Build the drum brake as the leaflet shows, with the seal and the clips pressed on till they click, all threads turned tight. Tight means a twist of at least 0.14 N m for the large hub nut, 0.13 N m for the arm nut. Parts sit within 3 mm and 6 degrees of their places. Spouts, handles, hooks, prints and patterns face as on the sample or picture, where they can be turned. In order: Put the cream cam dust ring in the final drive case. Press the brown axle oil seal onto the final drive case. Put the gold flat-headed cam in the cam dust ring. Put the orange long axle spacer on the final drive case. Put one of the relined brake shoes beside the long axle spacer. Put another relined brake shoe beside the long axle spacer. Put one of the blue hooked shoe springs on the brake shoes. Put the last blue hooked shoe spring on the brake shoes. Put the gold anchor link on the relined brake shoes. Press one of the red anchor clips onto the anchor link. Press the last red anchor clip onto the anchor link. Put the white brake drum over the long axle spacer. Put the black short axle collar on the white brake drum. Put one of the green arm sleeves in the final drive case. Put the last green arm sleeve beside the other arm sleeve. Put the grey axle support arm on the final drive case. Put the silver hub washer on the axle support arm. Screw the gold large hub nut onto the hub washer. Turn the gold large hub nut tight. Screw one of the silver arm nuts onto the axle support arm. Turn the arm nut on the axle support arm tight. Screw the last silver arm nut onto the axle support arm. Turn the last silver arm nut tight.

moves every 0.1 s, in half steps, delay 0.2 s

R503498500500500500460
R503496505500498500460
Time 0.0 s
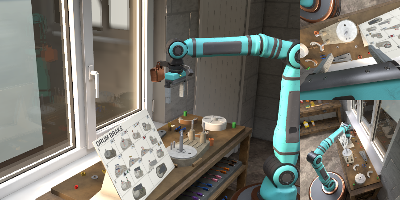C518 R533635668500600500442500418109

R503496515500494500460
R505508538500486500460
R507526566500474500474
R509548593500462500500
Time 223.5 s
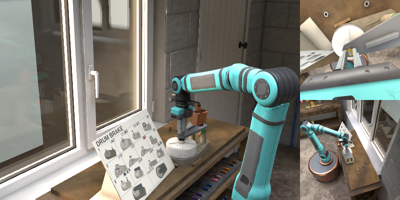C518 R542675667501600500570499571018

R501498499499400501500
R502496499500374500500
R502496499501358502500
R501498497500352500500
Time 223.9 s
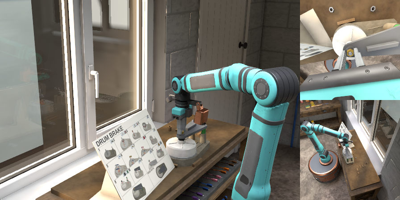C518 R541675667500600500542500591025

R502498498500350500500
R502498498502348500500
R501498498502348501500
R501498498502348501500
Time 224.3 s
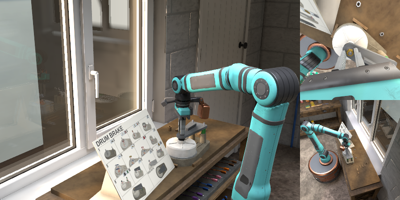C518 R541675667500600499464501593025

R501498498500348500500
R502498499500348500500
R502498499500348500500
R501498498500348500500
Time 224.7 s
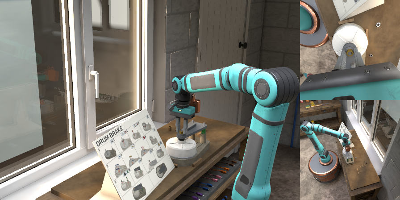C518 R541675667500600500407500536025

R502498498500348500500
R500498498500348500500
R501498498499348502500
R501498498499348502500
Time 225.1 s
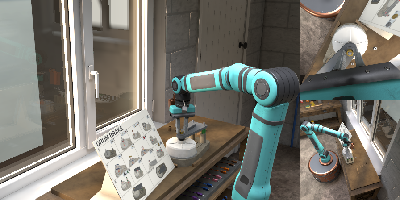C518 R541675667501600500416501446025

R501498499500348500500
R502498499500348500500
R502498499500348500500
R502498500500348500500
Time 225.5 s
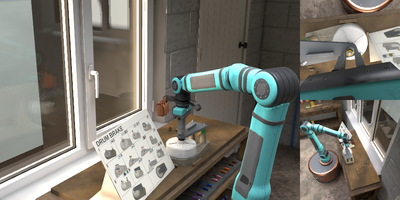C518 R541675667500600500474500403025

R502498498500348500500
R501498498500348500500
R501498498500352500500
R500498500500376500500
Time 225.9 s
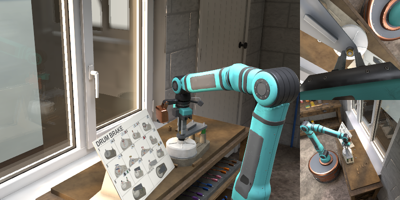C518 R541675667500600501554500416025

R502498499499406498475
R502498499499442498500
hold
R501498497500488500500
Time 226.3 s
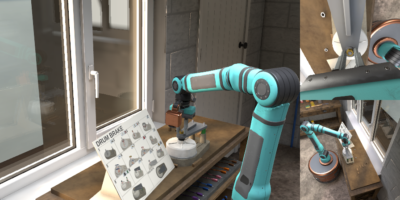C518 R541675667500600500594500467018

R499498498500500500500
R499498498500526500500
R499498498500556500500
R501498498500594500500
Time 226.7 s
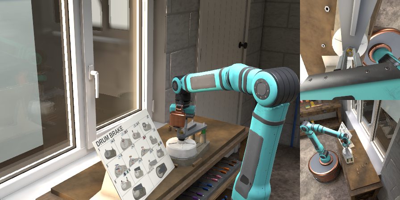C518 R541675667500600500596500472018

R502498499500622500500
R502498499500640500500
R502498499501648502500
R501498498502650501500
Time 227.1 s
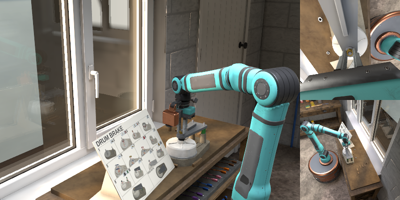C518 R541675667500600500564500423018

R501498498502652501500
R501498498500652500500
R500498498500652500500
R502498498500652500500
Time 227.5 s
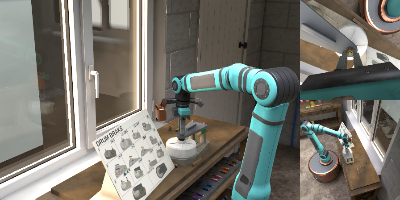C518 R541675667500600500498500400018

R501498497500652500500
R501498497500652500500
R500498497500652500500
R501498498500652500500
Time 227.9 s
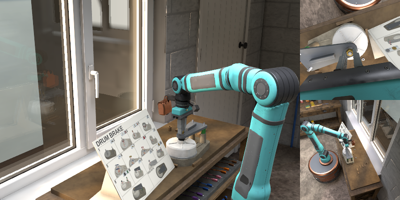C518 R541675667500600500424500435018

R501498498500652500500
R500498498500652500500
R500498498500652500500
R500498498500652500500
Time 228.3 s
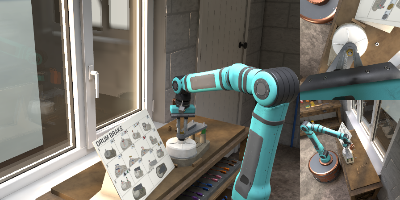C518 R541675667500600500401500512018

R501498497500652500500
R500498497500652500500
R500498497500652500500
R499498497500652500500
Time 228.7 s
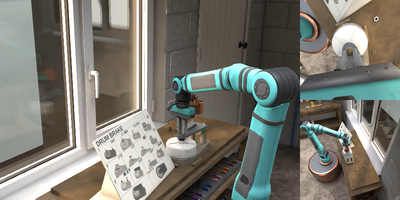C518 R542675667500600500451500587018

R501498498500652500500
R500498498500650500500
R500498498500628500500
R499498498500598500500
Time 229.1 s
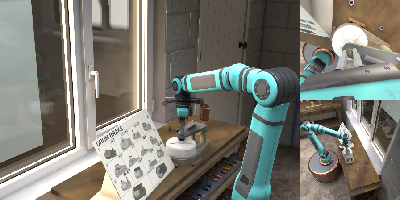C518 R542675667500600500522500598018

R499498498498562501500
hold
hold
hold
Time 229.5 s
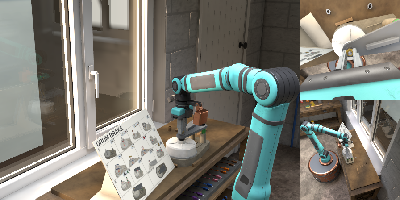C518 R541675667501600500568500573018

hold
hold
R500498497501470501510
R500498497501438501507
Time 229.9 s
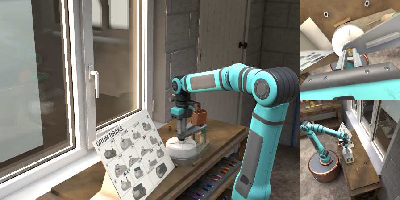C518 R541675667500600500570500571018

R501498499500400500500
R502496499500374500500
R502498499500358500500
R501498497500352500500
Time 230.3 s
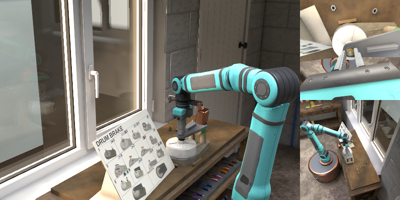C518 R541675667500600500534500594025

R502498498500350500500
R500498498500348500500
R501498498500348500500
R501498498500348500500
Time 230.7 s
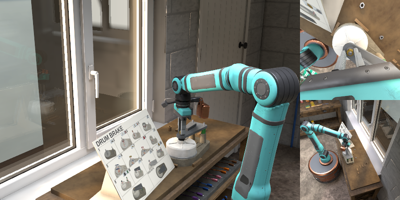C518 R541675667500600500454500589025

R501498498502348501500
R502498499501348502500
R502498499501348502500
R502498499500348500500
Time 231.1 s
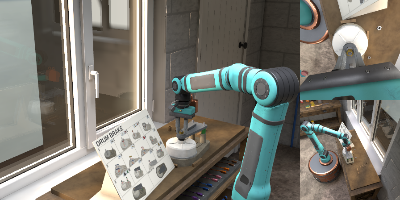C518 R541675667500600500403500526025

R502498500500348500500
R500498498500348500500
R501498498500348500500
R501498498502348501500
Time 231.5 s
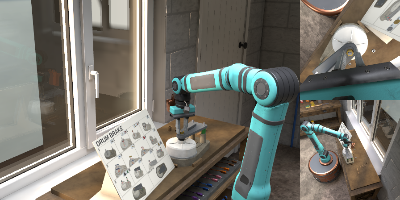C518 R541675667500600500422500437025

R501498499501348501500
R502496499500348500500
R501498497500348500500
R502498498500348500500
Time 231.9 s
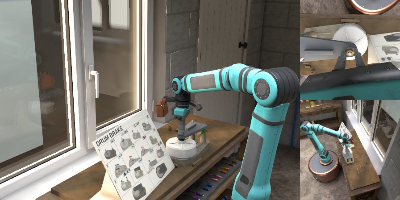C518 R541675667500600500484500401025

R500498498500348500500
R501498498500348500500
R500498500498352499500
R501498498498374499500
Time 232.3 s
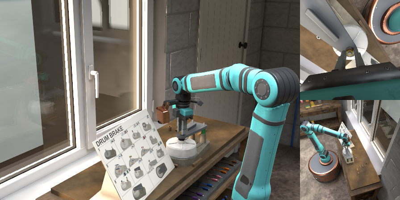C518 R541675667500600501562501422025

R502498499500404500475
R502498499500442500500
hold
hold
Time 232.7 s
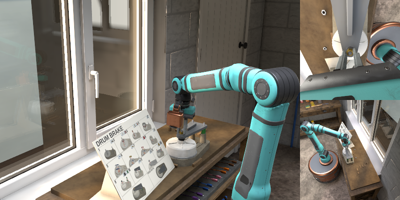C518 R541675667500600500596500472018

R502498499500500500500
R502498499500524500500
R502498499500554500500
R502498499500590500500
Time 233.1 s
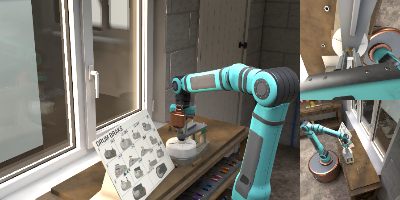C518 R541675667500600500595500469018

R502498499500618500500
R502498499500638500500
R502498499500646500500
R501498499500650500500
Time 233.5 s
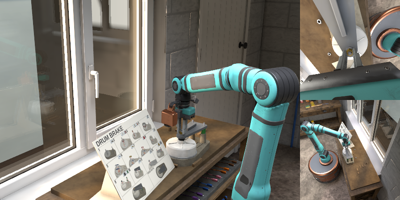C518 R541675667500600500566500425018

R501498498500650500500
R503498499500650500500
R502498498500650500500
R502498498500650500500
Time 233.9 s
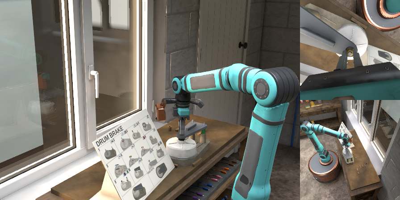C518 R541675667500600500490500400018

R501498497500650500500
R501498497500650500500
R503498497500650500500
R502498497500650500500
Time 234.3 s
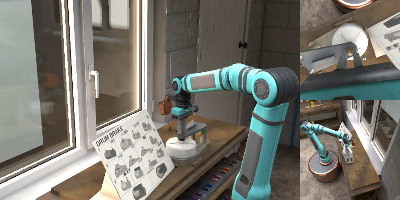C518 R541675667500600500420500439018

R502498496500650500500
R501498496500650500500
R500498496500650500500
R499498496500650500500
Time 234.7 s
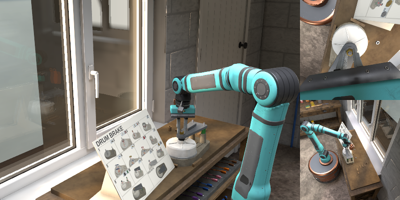C518 R541675667500600500401500517018

R501498497498650501500
R501498497498650501500
R500498497499648501500
R499498497500624500500
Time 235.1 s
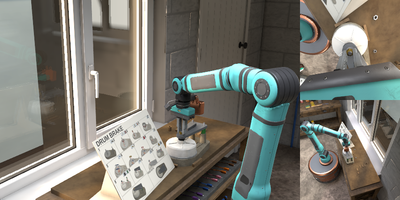C518 R542676667500600500454499589018

R499498497500594500500
R498498498498558500500
hold
hold
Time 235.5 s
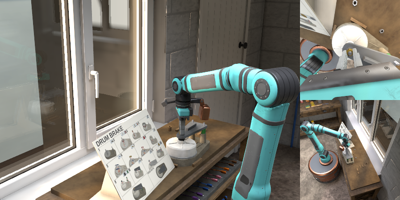C518 R542676667500600500500500600018

R500498498
hold
hold
R500498498500502502510
R500498498500500502509
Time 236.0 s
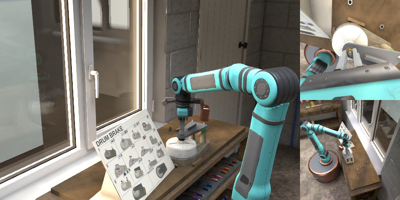C518 R542676667500600500505500600018

hold
R502498498500500500500
R502490498
R500472498
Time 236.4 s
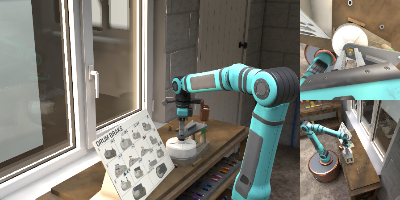C518 R541676667500600500505500600027

R498458504500492500500
R495452516500478500500
R490462533500456500500
R485482546500436500500
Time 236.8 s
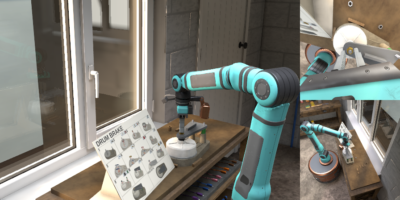C518 R541671668500600500502500600027

R480500555500420500503
R476516557500410500500
R472522553502406500500
R471526547502406501500
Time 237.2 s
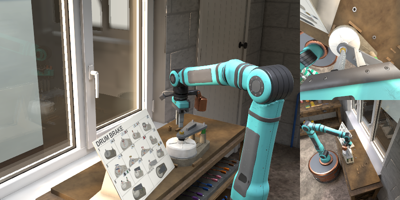C518 R538670677500600499458501591030

R469528540502406501500
R467532535502406501500
R465538530500406500500
R463542524500406500500
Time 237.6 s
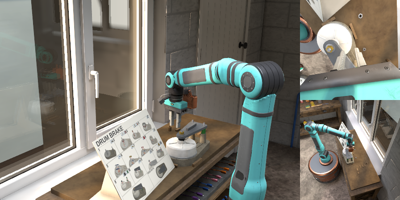C518 R533674683500600500422500563030

R462542518500406500500
R459542512501406502500
R458542506501406502500
R458544501500406502500
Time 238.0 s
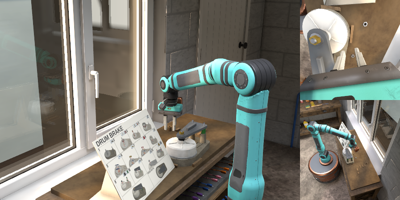C518 R527681687500600500401500516030

R456544493500406500500
R453544487500406500500
R451542482500406500500
R449542476501406503500
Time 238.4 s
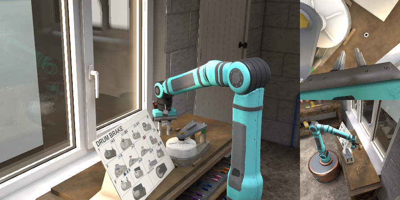C518 R520688686501600500407500464030

R448542470501406503500
R447544464502406501500
R448540462500414500500
R455532464500428500500
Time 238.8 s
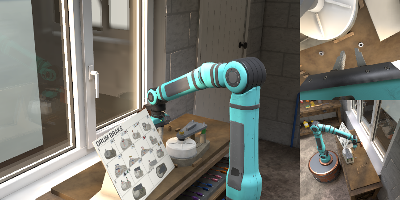C518 R512696683500600500437500423030

R468522473498448501500
R482512482498468501500
hold
hold
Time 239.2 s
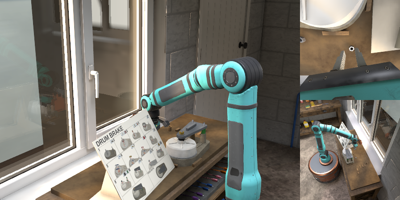C518 R506700678500600500466500406030

hold
hold
R500506500
R500516500
R499530498
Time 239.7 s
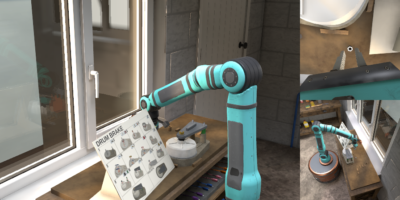C518 R505701678500600500468500405030

R501538497
R501534497
R501526497
hold
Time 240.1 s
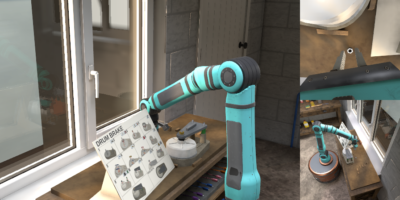C518 R505706678500600499468500405030

hold
hold
R500498500502500499470
hold
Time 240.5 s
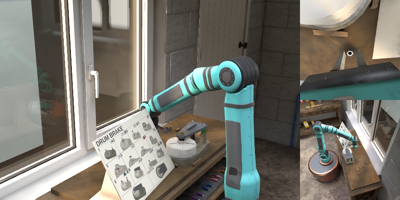C518 R505708678500600500468500405030

hold
hold
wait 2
R502480499
R507460502501494502500
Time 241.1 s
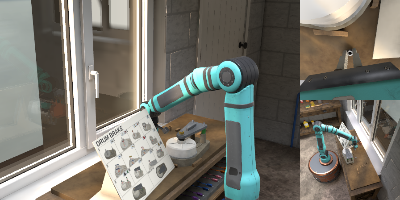C518 R505708678501600500468500405016

R527438510501476502500
R547426520500456500500
R568424534500434500500
R583424541500420498500
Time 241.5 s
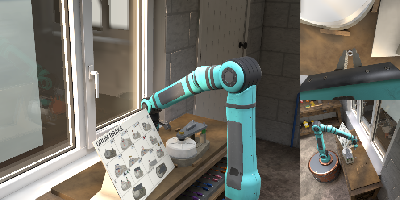C518 R508701679500600500478500402016

R593428544500410498500
R595428547500408498500
R595428547500406500500
R595428548500406500500
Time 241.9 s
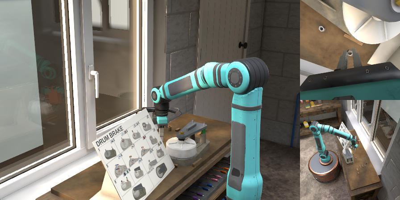C518 R522689686500600500524500403016

R597430548501406498500
R597430548501406498500
R596438548501406498500
R596444547501406499500
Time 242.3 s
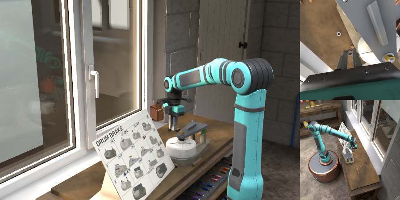C518 R537678694499600500569500427016

R596456548502406499500
R592466546502410499500
R576482536501426497500
R554496527501446497500
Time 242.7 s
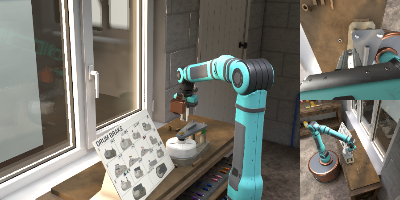C518 R552671702499600500596501470016

R531502514502468498500
hold
R506500500
hold
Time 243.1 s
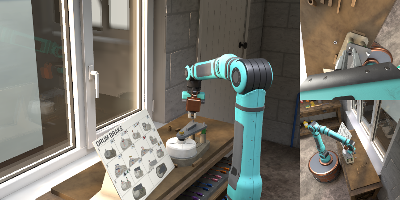C518 R558671705500600500600500494016

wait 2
R500500498
R500504498
R500508498
R500512498
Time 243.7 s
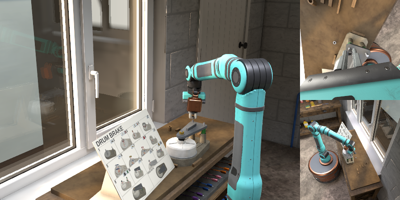C518 R559671705500600500600500495016

R500514498
R500514498
R502512498
R502508498
